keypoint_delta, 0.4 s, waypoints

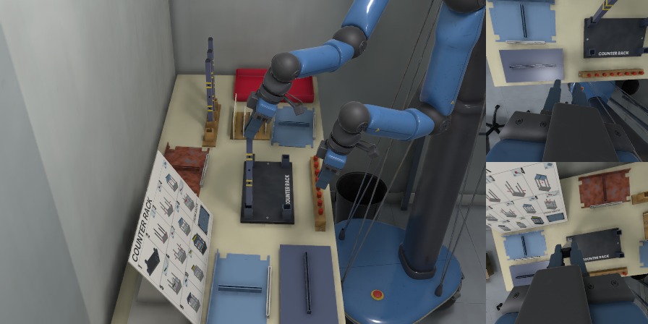R 16 904 1255, -41 91 2, 4 0 100, 18. L 210 965 1116, -24 97 10, 26 -3 97, 25. Base. Camera 1246, 0 63 78, 100 0 0

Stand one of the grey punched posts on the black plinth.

R500533499501500518500501483 L500500500500500500500500500 B500500500
